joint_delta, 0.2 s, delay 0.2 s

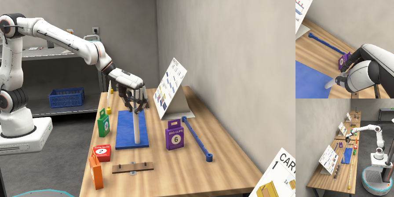R joints 28 10 102 15 38 -46, 643 -224 183, 4 1 -100, 99 -13 4, 12, tips 31 52 177, 28 90 178, 2 79 178, -14 59 88, -30 58 80. Torso joints 403. Base. Camera 607 -1439 616, 8 95 -31, 99 -10 -5

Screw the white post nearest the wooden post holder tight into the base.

R500500501501500500506t481497499i514489499m511514499r500500500l500500499 B500500500
